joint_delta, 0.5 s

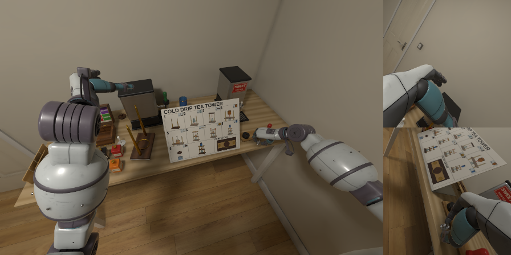R joints 22 54 -13 94 71 -46 -53, 661 -472 23, 29 -16 -94, 63 77 6, 10, tips 21 36 153, 23 79 155, 9 55 93. L joints 34 18 -8 144 -10 -86 95, 641 219 470, 85 -40 -34, -46 -88 -11, 119, tips 21 13 152, 30 -130 154, 6 -130 154. Torso joints 524. Base. Camera 162 -8 719, 68 -7 -73, -10 -100 0

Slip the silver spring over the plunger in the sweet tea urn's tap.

R500500500500500500500494t500501500i501494499m500500500 B500500500
